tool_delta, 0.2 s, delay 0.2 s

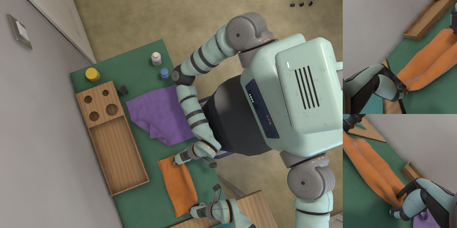R 33 1151 -67, -9 100 -4, -93 -10 -36, 17, tips 12 19 104, 13 60 106, 6 37 63. L 97 1120 -255, 0 100 0, 93 0 37, 0, tips 12 -29 104, 14 -41 105, 6 -38 53. Base. Camera 1165, 0 99 11, 100 0 0

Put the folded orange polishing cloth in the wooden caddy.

R500505502500500500483t500506501i500487500m500500500 L500500500t502488496i502511495m500500500 B500500500
